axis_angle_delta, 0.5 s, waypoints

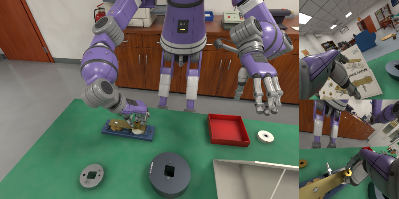R 522 -121 65, 0 1 -100, -63 78 0, 19, tips 15 28 124, 24 63 126, 6 61 125, -10 43 56. L 531 218 227, 43 2 -90, -88 -22 -42, 96, tips 15 12 123, 21 -106 124, 4 -106 125, -13 -107 122. Base. Camera 912 40 534, -74 -20 -65, -22 97 -5

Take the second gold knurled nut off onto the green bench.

right position: -0.1 0.0 0.6; rotation: -0.23 0.08 0.97 3.3; gripper: 0.4; thumb: 0.1 1.4 -0.4; index: -0.2 -0.9 -0.3; middle: 0.0 -0.8 -0.3; ring: 0.0 0.0 0.0
left position: 0.0 0.0 0.0; rotation: -0.61 -0.15 -0.78 0.1; thumb: 0.0 0.0 0.0
